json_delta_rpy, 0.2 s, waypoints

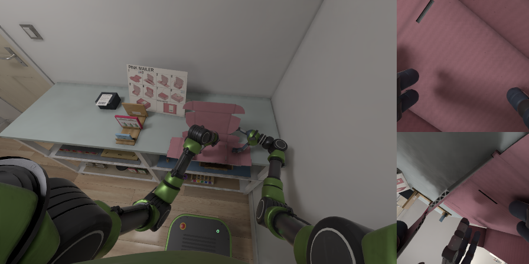R 587 -139 856, 5 87 -48, -74 -30 -61, 107, tips 0 -66 145, 12 54 147, -12 62 147. L 529 7 849, 15 8 -99, 54 -84 1, 89, tips 0 54 146, 12 -52 147, -12 -52 147. Base. Head 7 54. Camera 102 7 1586, 58 7 -81, 12 -99 0

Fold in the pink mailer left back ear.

{"right": {"position": {"x": 1.7, "y": 3.2, "z": -6.8}, "rotation": {"roll": 0.0, "pitch": -0.7, "yaw": -0.3}, "grip": 0.87, "thumb": {"thumb_x": 0.0, "thumb_y": 1.9, "thumb_z": 0.7}, "index": {"index_x": 0.0, "index_y": 7.9, "index_z": -0.5}, "middle": {"middle_x": 0.0, "middle_y": -0.3, "middle_z": -0.1}}, "left": {"position": {"x": 20.9, "y": 14.7, "z": 20.5}, "rotation": {"roll": -3.6, "pitch": -4.7, "yaw": -8.9}, "grip": 0.68, "thumb": {"thumb_x": 0.0, "thumb_y": 0.0, "thumb_z": -1.0}, "index": {"index_x": 0.0, "index_y": 1.0, "index_z": 0.0}, "middle": {"middle_x": 0.0, "middle_y": 1.0, "middle_z": 0.0}}, "base": {"forward": 0.2, "left": 0.6, "turn_left": 0.0}, "head": {"pan": -0.1, "tilt": 0.0}}
